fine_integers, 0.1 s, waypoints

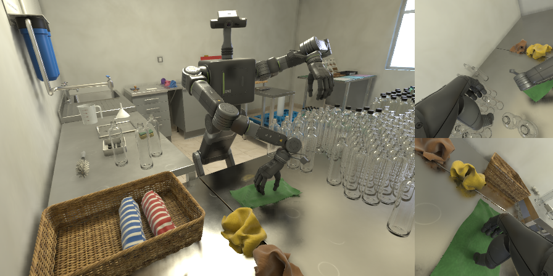R 483 -73 16, 0 -3 -100, -6 -100 3, 49, tips 15 14 124, 21 78 125, 4 78 125, -13 78 122, -27 80 109. L 438 185 393, 0 0 -100, -97 26 0, 46, tips 15 -16 124, 21 -78 125, 4 -78 125, -13 -78 122, -27 -80 110. Base. Camera 1114 -633 604, -85 37 -38, 42 91 -4
48266,-7318,1602,31100,-962,13,4928,1451,1355,12434,2103,7768,12535,401,7797,12516,-1268,7841,12158,-2726,8049,10925,43781,18520,39315,19069,-24934,8,4620,1463,-1644,12421,2109,-7758,12524,402,-7769,12493,-1261,-7780,12167,-2709,-7966,10971,0,0,0

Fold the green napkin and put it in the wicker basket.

48226,-7225,1521,31167,-819,-40,5759,1456,864,12433,2102,8006,12535,401,8023,12516,-1268,8068,12158,-2750,8257,10926,43785,18591,39234,19058,-24929,-47,4634,1477,-1579,12422,2106,-7751,12523,406,-7774,12489,-1258,-7795,12168,-2703,-7984,10969,26,5,-6
